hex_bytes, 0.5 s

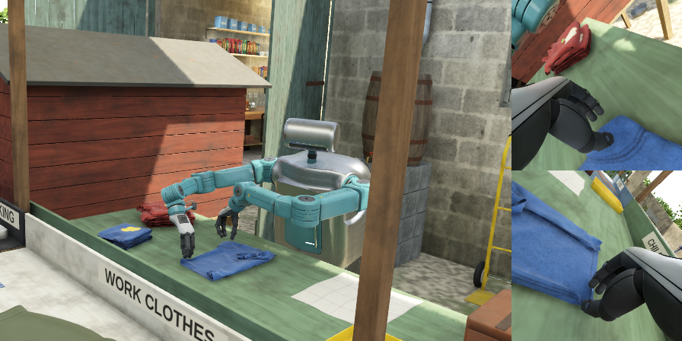R -205 680 1748, 3 100 -7, 47 -7 -88, 21, tips 15 29 124, 21 65 125, 4 65 125. L -66 668 1933, 4 100 -4, 72 -6 -70, 31, tips 15 -24 124, 21 -70 125, 4 -70 125. Base. Camera 718, 1 20 98, 100 -6 0

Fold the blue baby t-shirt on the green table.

8027F9834800800800C748008008008008008008008008008077EE852800800800ACD800800800800800800800800800800800800
